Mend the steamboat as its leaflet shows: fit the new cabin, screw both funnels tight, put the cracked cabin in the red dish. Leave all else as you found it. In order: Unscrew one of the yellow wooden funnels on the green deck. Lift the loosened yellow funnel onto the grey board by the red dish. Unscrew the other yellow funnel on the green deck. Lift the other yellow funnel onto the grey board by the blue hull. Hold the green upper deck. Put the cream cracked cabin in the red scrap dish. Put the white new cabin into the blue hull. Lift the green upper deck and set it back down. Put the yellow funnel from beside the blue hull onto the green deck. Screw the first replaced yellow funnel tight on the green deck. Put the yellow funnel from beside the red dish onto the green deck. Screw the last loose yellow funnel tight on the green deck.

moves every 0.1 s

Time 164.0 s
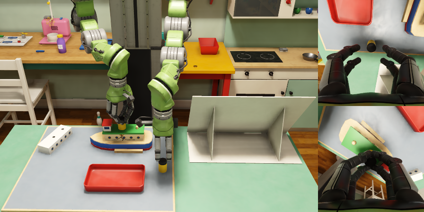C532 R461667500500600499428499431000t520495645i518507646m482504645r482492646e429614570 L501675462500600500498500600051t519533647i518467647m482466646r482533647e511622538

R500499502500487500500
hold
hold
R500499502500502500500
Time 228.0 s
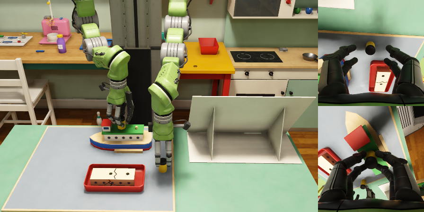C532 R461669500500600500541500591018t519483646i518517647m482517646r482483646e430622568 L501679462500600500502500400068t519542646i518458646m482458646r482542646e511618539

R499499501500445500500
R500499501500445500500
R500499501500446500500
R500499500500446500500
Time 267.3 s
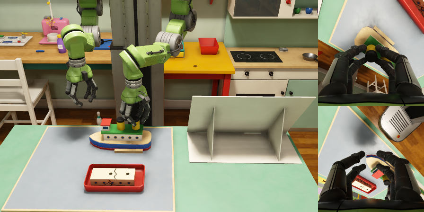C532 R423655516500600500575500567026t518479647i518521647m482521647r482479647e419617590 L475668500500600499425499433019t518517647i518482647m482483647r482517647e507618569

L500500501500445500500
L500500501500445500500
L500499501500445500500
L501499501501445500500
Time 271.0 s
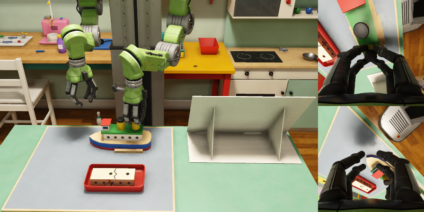C532 R423655516500600500575500567026t518479647i518521647m482521647r482479647e419616590 L475668500500600500536500593009t519511646i518487647m482491648r482509647e506628567

L500499501500512500500t500486495i500519492m500518491r500483492
L500499501500523500500t500486494i500519491m500519490r500482491
L500499501500538500500t499491496i500515493m500515493r500486493
L501499501500549499500t499491496i500515493m500515493r500486493
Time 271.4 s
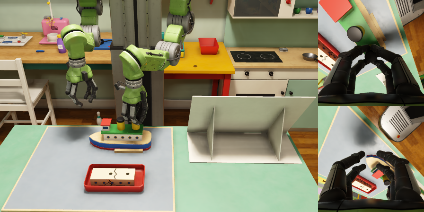C532 R423655516500600500575500567026t518479647i518521647m482521647r482479647e419616590 L475668500500600500565500576000t520506645i518490646m482494646r482506646e506627567

L501499502500554500500
L501499502500556500500t498490495i500517491m500517491r500484491
L500499501500556500500t498489494i500519490m500519489r500482490
L500499501499556500500t498489494i500520490m500520489r500481490
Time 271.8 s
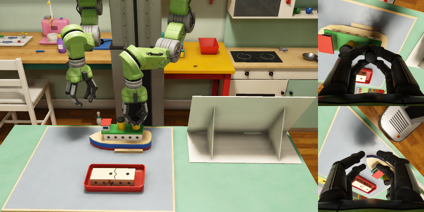C532 R423655516500600500575500567026t518479647i518521647m482521647r482479647e419616590 L475668500500600500600500506000t520505645i518491646m482494646r482506646e507624568

L501498501499556500500
L501498501500556500500
L501499501500556499500
L501498501500556500500
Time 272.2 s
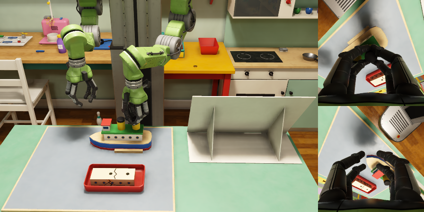C532 R423655516500600500575500567026t518479647i518521647m482521647r482479647e419616590 L475668500500600500572500431000t520505645i518491646m482494646r482506646e507620569

L501498501500555500500
L501499500499556500500
L500498500499556500500
L500498501500556500500
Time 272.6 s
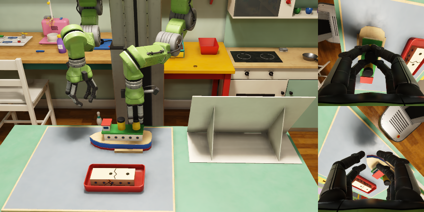C532 R423655516500600500575500567026t518479647i518521647m482521647r482479647e419616590 L475668500500600500500500400000t520505645i518491646m482494646r482506646e507617569

L500498501500556500500
L500498501499556500500
L500498501499556500500
L500498501500556500500e500498500
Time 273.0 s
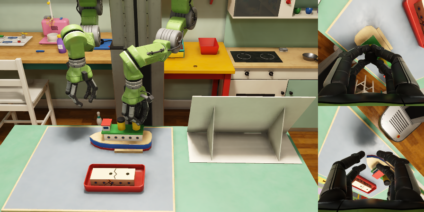C532 R423655516500600500575500567026t518479647i518521647m482521647r482479647e419616590 L475668500500600500427500432000t520505645i518491646m482494646r482506646e508614570

L500499501500556500500
L500498501500555500500e500499500
L500498501500556500500e500500500
L500498501500556500500
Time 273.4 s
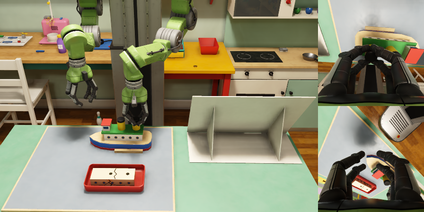C532 R423655516500600500575500567026t518479647i518521647m482521647r482479647e419617590 L475669500500600500400500507000t520505645i518491646m482494646r482506646e508614569

L500498501500556500500e500499500
L500498501500552500500
L500499501500533500500
L500498501500513500500
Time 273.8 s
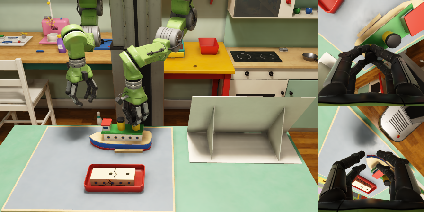C532 R423655516500600500575500567026t518479647i518521647m482521647r482479647e419617590 L475669500500600500427500569000t520505645i518491646m482494646r482506646e507613569

L500498501t498491496i500517492m500516492r500484492
Lt498493497i500514494m500513494r500487494
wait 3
L500498502
hold
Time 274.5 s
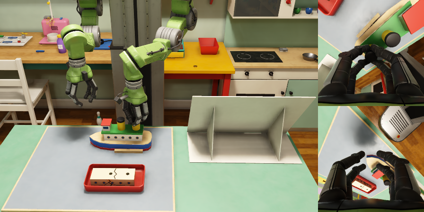C532 R423655516500600500575500567026t518479647i518521647m482521647r482479647e419617590 L475669500500600500429500570000t520505645i518491646m482494646r482506646e507613570

hold
L500498501
hold
R504499500500498500500 Lt499495497i500512494m500511494r500489494
R510499498500494500500 Lt499503499i500503497m500501497r500499497
R516499496500486500500 L500497501t499511501i500493500m500490500r500510500
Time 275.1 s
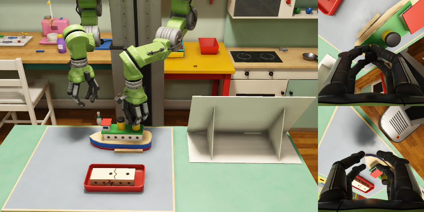C532 R425655515500600500570500571026t518479647i518521647m482521647r482479647e419616589 L475669500500600500428500570001t520507645i518490645m482493645r482508645e508613570

R519500495500476500500 Lt499514501i500490501m500486501r500513501
R522500494500466500500 L500494501t498513502i500489502m500486502r500513502
R524499494500458500500 L500489501t499506501i500493501e499502499
R526499493499454500500 L501480501500498500500t499501500i500498500m500497500r500503500e499500498
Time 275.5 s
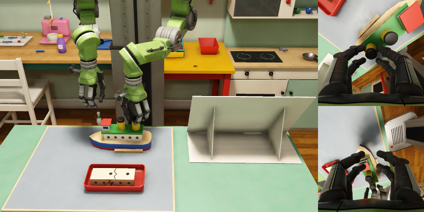C532 R435655513499600501524500597026t518479647i518521647m482521647r482479647e420614585 L475665500500600500428500570026t518521647i518479647m482479647r482521647e507612569

R527499492499452500500 L502471502500496500500t500499500m500500499e499496498
R528499492500451499500e503495494 L508466504500490500500m500501500r500499500e502492500
R528499492500451499500e503499494 L518468508500481500500e506494504
R528500492500451500500e504501493 L531475513500473500500e511498512
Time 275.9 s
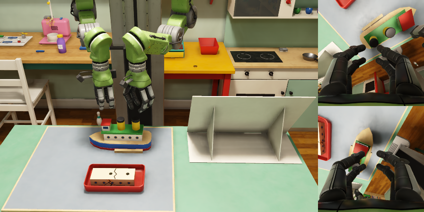C532 R447656509500600500455500589026t518479647i518521647m482521647r482479647e422611581 L480652502500600499416500554025t518520647i518480647m482480647r482520647e508610570

R528499492500451500500 L544485518501467500500e515504519
R528499492500451500500e505496491 L554494522501464500500e517506525
R528499492500451499500 L558499524501462500500
R528500493500451499500 L555503523501463499500
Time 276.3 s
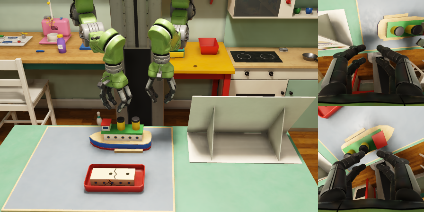C532 R459656505499600501407499537026t518479647i518521647m482521647r482479647e427609574 L502649511499600498400499505025t518520647i518480647m482480647r482520647e515613581

R527499492500451499500 L548508520501468499500
R525501492499453499500 L535513515502477499500
R524501492499456499500 L521516509502487499500
R522503493500463500500 L509513505
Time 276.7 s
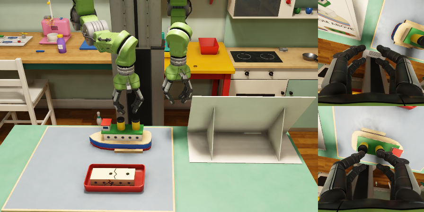C532 R470656502499600500404499471026t518479647i518521647m482521647r482479647e432605569 L515654516499600500403499476025t518520647i518480647m482480647r482520647e517617588

R522504494500472500500 L503506503500499499500
R517507496499483499500 L501502502
R509509499499493499500
R503508501
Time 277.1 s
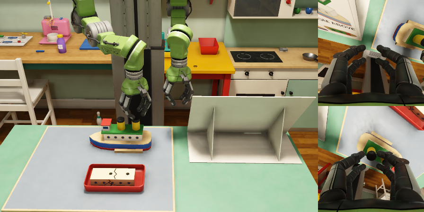C532 R476660500499600500413499451026t518479647i518521647m482521647r482479647e436605565 L516655516500600500403500476025t518520647i518480647m482480647r482520647e517618589

R500504501
hold
hold
hold
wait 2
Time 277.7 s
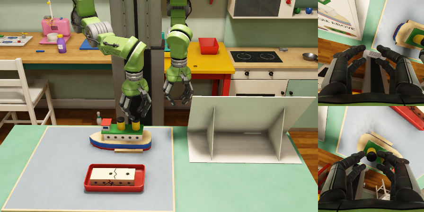C532 R476661500499600500413500452026t518479647i518521647m482521647r482479647e436606565 L516655516500600500403500476025t518520647i518480647m482480647r482520647e517618589

L499500501
hold
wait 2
R499503500t500501500i500499500m500499500r500501500e500509499 Lt500505500i500495500m500495500r500505500
R499508500t500505499i500493498m500493498r500507498e500513499 Lt500511500i500489500m500489500r500511500
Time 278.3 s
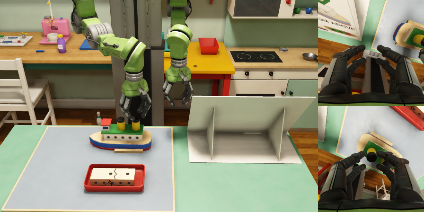C532 R476662500500600500412500452025t518480647i518520647m482521646r482479647e436607565 L515656516500600500403500476029t518523647i518478647m482478647r482522647e517618589

R498512501t500502500i500497500m500498500r500502500e499512500 Lt500515500i500484500m500484500r500516500
R499512501500500499500t500503499i500495499m500496499r500504499e499509501 Lt500517500i500482500m500482500r500518500
R499513501t500508497i500489496m500489496r500511496e499508501 Lt500517500i500482500m500482500r500518500
R499509501t500501500i500498500m500498500r500502500 Li500487500r500513500
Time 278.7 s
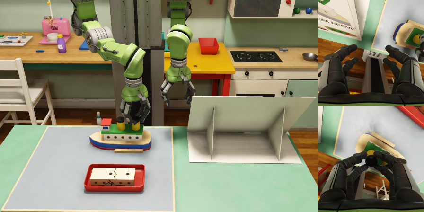C532 R475667500500600500412500452009t518486645i518511644m482513644r482488644e435611565 L515655516500600500403500476071t518544647i518457647m482457647r482543647e517619589

R499505501t500505499i500493498m500493498r500507498
Rt500496502i500507503m500506503r500494503
Rm500507503r500493503
Ri500508502m500508503r500492503
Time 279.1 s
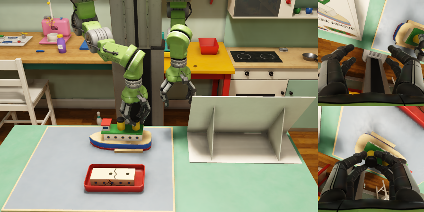C532 R475668500500600500412500452016t518484646i518516647m482517647r482483647e435612565 L515655516500600500403500476079t518547647i518453647m482453647r482547647e517619589

Rt500502501i500498501m500499501r500501501
Rt500505500i500495500m500494499r500506499
Rt500505500m500493499r500507499
R500499501500501500500t500506499i500494499m500493499r500507499
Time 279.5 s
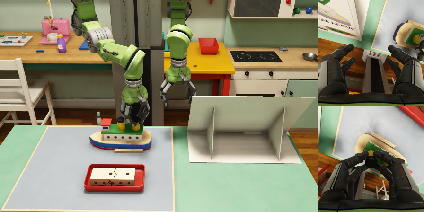C532 R475668500500600500412500452008t518488647i518513647m482514647r482487647e435612565 L515655516500600500403500476079t518547647i518453647m482453647r482547647e517619589

Rt500505500i500494500m500499500r500505500
Rt500505500r500501500
R499500501500501500500t500503498i500495497m500492497r500507497
R499500501500502500500t500508495i500486492m500481492r500516492
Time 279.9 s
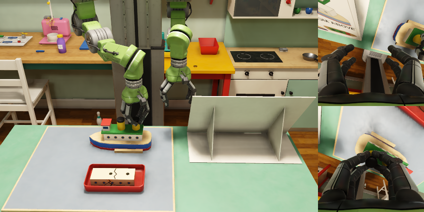C532 R475668500500600500412500453001t518492646i518509646m482512647r482489647e435612565 L516655516500600500403500476079t518547647i518453647m482453647r482547647e517619589

R499499501500504500500t500511494i500482490m500478490r500520490
R500499501500512500500t500510495
R500498501499523500500m500482491
R500498501499537500500
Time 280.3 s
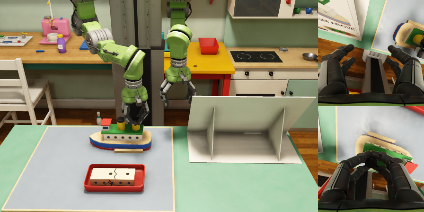C532 R475668500500600500403500476000t519494645i518506645m482509646r482491646e435613565 L515655516500600500403500476079t518547647i518453647m482453647r482547647e517619589

R500499501500548500500
R500498501500553500500t499510495i500484492m500482491r500519491
R500498501500553500500t499511494i500481490m500479489r500521489
R500499501500554500500t499513493i500479488m500477487r500523487
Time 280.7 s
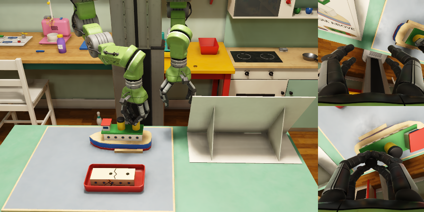C532 R475668500500600500413500550000t519494644i518506645m482509646r482491646e435617565 L515655516500600500403500476079t518547647i518453647m482453647r482547647e517619589

R500499501500554500500t499514492i500478487m500475486r500524486
R500498501500554500500
R500498501500554500500
R500498501500554500500
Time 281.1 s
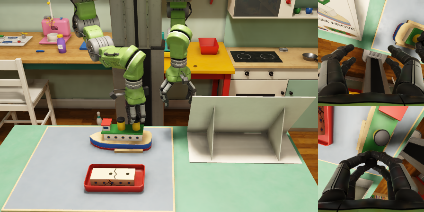C532 R475668500500600500474500597000t519495644i518506645m482509645r482491645e436621564 L515655516500600500403500476079t518547647i518453647m482453647r482547647e517619589

R500498501500554500500
R500498501500554500500
R500499501500554500500
R500498501500553500500
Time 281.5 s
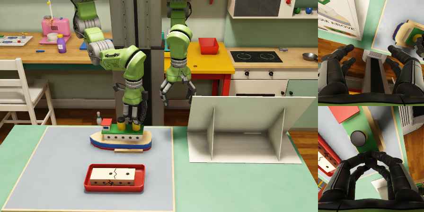C532 R475668500500600500551500586000t519495644i518506645m482509645r482491645e436625564 L515655516500600500403500476079t518547647i518453647m482453647r482547647e517619589

R500498501500554500500
R500498501499554500500
R499499501499554500500e501503500
R499499501500554500500
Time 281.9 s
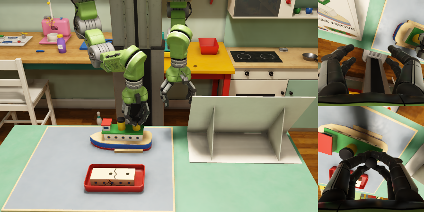C532 R475669500500600500597500525000t519495644i518506645m482509645r482491645e437628563 L516655516500600500403500476079t518547647i518453647m482453647r482547647e517619589

R499498501500553500500
R499498501500553500500
R500499501500550500500t499511494i500482490m500479489r500521489e501502499
R500499501500532500500t499512493i500479488m500477487r500523487
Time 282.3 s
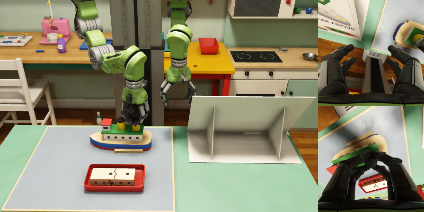C532 R475669500500600500589500454000t519494644i518505644m482509646r482492645e437630562 L516655516500600500403500476079t518547647i518453647m482453647r482547647e517619589

R499498501500513500500t499514493i500479488m500476487r500524487
Ri500478487m500475486r500525486
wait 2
Rt499515492
hold
R498497501
hold
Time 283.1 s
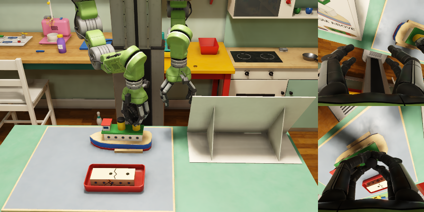C532 R475669500500600500587500451000t519495644i518506645m482509646r482492646e437629562 L516655516500600500403500476079t518547647i518453647m482453647r482547647e517619589

hold
R499497501499515500500e500498499
R499497501499527500500
R499497501500522500500
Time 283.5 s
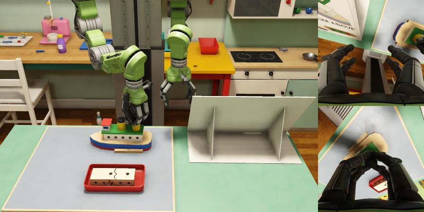C532 R475669500500600500574500433000t519495644i518505644m482509646r482493646e437629563 L516655516500600500403500476079t518547647i518453647m482453647r482547647e517618589

Rm500474486
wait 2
Rt499512494i500481489m500477488r500521488
Rt499502498i500494496m500490495r500508495
Rt499490501i500509501m500505500r500493500
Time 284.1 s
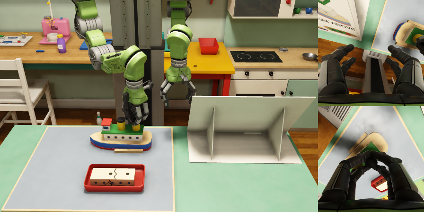C532 R475669500499600500573501431000t519493645i518505644m482510646r482492645e437630562 L516655516500600500403500476079t518547647i518453647m482453647r482547647e517618589

Rt499486502i500515502m500511501r500488501
R498497500i500517503m500511501r500486502
R498500501500502500500t500494501i500514502m500509501r500490501
Ri500505500m500503500r500496500
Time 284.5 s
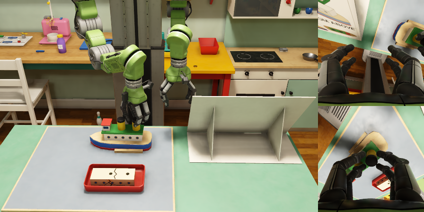C532 R475668500500600500571500429026t518480647i518522647m482521647r482479647e437629562 L515655516500600500403500476079t518547647i518453647m482453647r482547647e517619589

R500500501i500500499r500501500
Ri500497500m500499500
Ri500498500m500499500r500501500
R500497502
R499493501
